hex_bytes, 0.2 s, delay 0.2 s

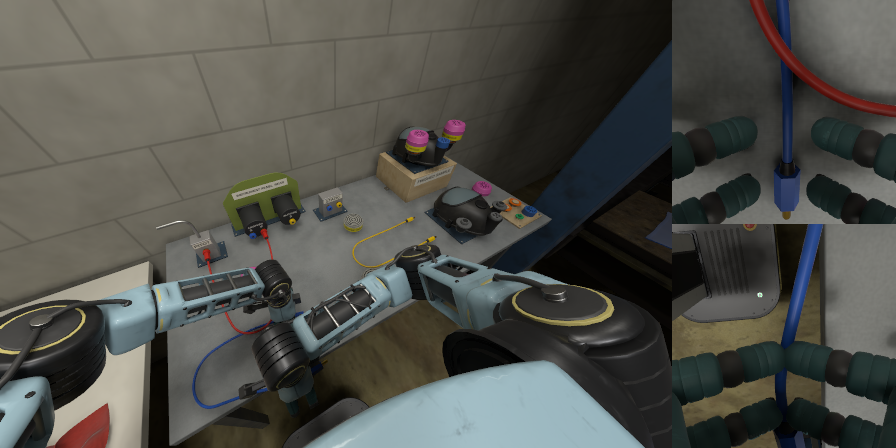R -82 596 87, 0 100 0, -40 0 92, 0, tips 19 -6 108, 19 7 108, -19 9 109, -19 -9 109. L -140 664 249, 0 100 0, -24 0 97, 25, tips 19 21 109, 19 -21 109, -19 -21 109, -19 20 109. Base. Camera 672, 0 73 69, 100 0 0

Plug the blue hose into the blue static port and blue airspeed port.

800800800800800800FFF8008008008008008008008008008008008008297FA81B800800800C6E800800800800800800800800800800800800800800800
